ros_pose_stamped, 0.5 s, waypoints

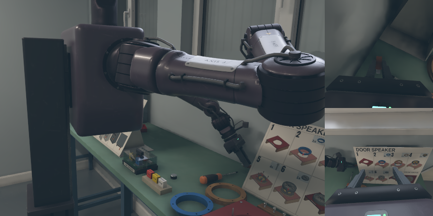R 550 -216 332, 73 14 -67, 22 -97 4, 80. L 675 49 38, 32 -53 -79, -86 -52 0, 17. Base. Camera -145 -774 498, 44 88 -20, 90 -44 2
right_pose: {position: {x: 0.5497, y: -0.2156, z: 0.3322}, orientation: {x: -0.906, y: -0.109, z: -0.407, w: 0.029}}
right_gripper: {position: 0.0804}
left_pose: {position: {x: 0.6751, y: 0.0492, z: 0.0382}, orientation: {x: 0.823, y: -0.465, z: 0.284, w: 0.159}}
left_gripper: {position: 0.0169}
base: {forward: 0.0000, left: 0.0000, turn_left: 0.000}

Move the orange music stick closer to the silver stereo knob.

right_pose: {position: {x: 0.5190, y: -0.1115, z: 0.2412}, orientation: {x: -0.868, y: -0.380, z: -0.305, w: 0.097}}
right_gripper: {position: 0.0477}
left_pose: {position: {x: 0.5903, y: 0.0996, z: 0.0468}, orientation: {x: 0.761, y: -0.561, z: 0.263, w: 0.193}}
left_gripper: {position: 0.0000}
base: {forward: -0.0002, left: 0.0002, turn_left: 0.000}
